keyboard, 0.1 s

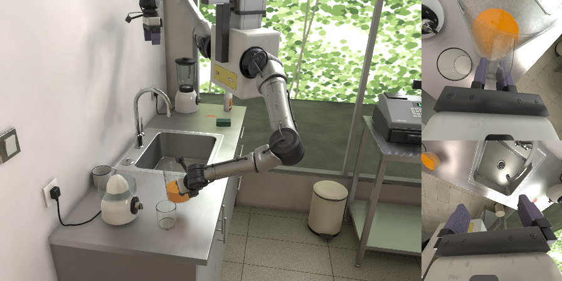R -265 304 1695, 0 100 0, -45 0 89, 94. L -90 792 1197, -30 74 60, 90 0 44, 22. Base. Camera 1849, 1 43 90, 100 -1 0

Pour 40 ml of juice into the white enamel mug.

L> a13 r6 w15 k2 q4 l1 x21
